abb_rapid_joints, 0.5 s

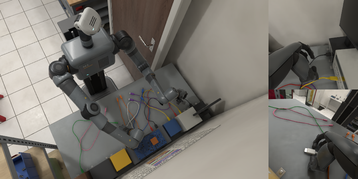R joints 80 9 -110 26 -65 100 24, 549 -76 -2, 13 -26 -96, -98 -20 -8, 13, tips 17 26 108, 26 66 108, 6 44 75, -13 40 66. L joints 22 24 -4 95 -14 -110 115, 578 431 120, 38 5 -92, 33 -94 9, 13, tips 17 -26 108, 26 -67 109, 6 -44 74, -13 -40 67. Torso joints 696. Base. Camera 674 -149 1342, -26 25 -93, 53 84 7
T_ROB_R: MoveAbsJ [79.9,8.7,-109.8,26.0,-65.4,99.7,23.5], vmax, fine, tool0;
T_ROB_R: g_MoveTo 12.7;
T_ROB_R: Set_thumb [17.0,25.9,107.7];
T_ROB_R: Set_index [25.7,66.3,108.4];
T_ROB_R: Set_middle [5.6,43.9,75.1];
T_ROB_R: Set_ring [-13.1,40.2,66.5];
T_ROB_L: MoveAbsJ [21.5,23.7,-4.0,95.2,-13.8,-109.9,114.8], vmax, fine, tool0;
T_ROB_L: g_MoveTo 12.8;
T_ROB_L: Set_thumb [16.8,-26.0,107.8];
T_ROB_L: Set_index [25.8,-66.8,109.0];
T_ROB_L: Set_middle [5.6,-43.8,74.4];
T_ROB_L: Set_ring [-13.1,-40.3,66.5];
Set_torso [695.7];
Set_base [0.0,0.0,0.0];

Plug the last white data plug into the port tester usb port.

T_ROB_R: MoveAbsJ [79.7,8.5,-109.9,25.5,-65.5,99.5,23.2], vmax, fine, tool0;
T_ROB_R: g_MoveTo 6.1;
T_ROB_R: Set_thumb [17.0,29.9,107.7];
T_ROB_R: Set_index [24.7,62.1,109.4];
T_ROB_R: Set_middle [5.6,43.8,74.5];
T_ROB_R: Set_ring [-13.3,40.1,66.5];
T_ROB_L: MoveAbsJ [21.6,23.7,-4.0,95.0,-13.7,-109.8,114.8], vmax, fine, tool0;
T_ROB_L: g_MoveTo 13.0;
T_ROB_L: Set_thumb [16.1,-25.8,107.5];
T_ROB_L: Set_index [25.8,-66.5,109.0];
T_ROB_L: Set_middle [5.6,-43.5,74.0];
T_ROB_L: Set_ring [-13.2,-40.3,66.6];
